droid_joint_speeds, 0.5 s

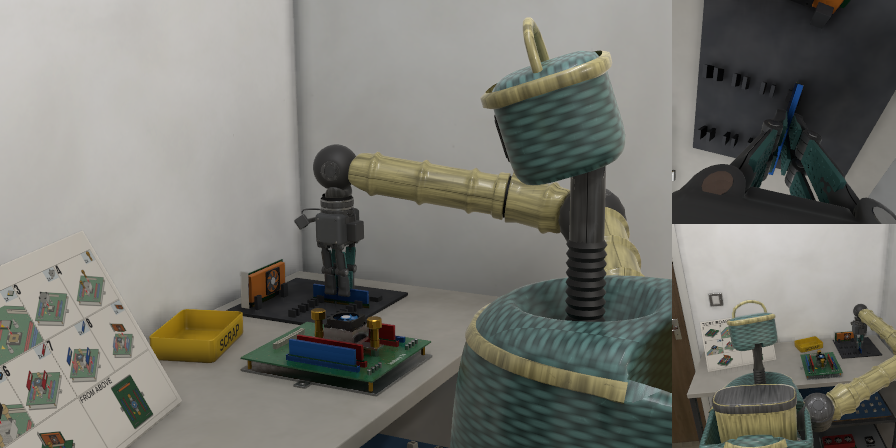R joints 115 65 75 84 -80 -99 -165, 765 -563 46, 0 0 -100, 6 -100 0, 6. Torso joints 404. Base. Camera -400 1155 642, 55 -81 -22, -83 -56 -3

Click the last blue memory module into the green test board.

[0.07, -0.02, 0.07, -0.01, 0.02, -0.13, 0.02, 1.00, 0.001, 0.000, 0.000, 0.000]
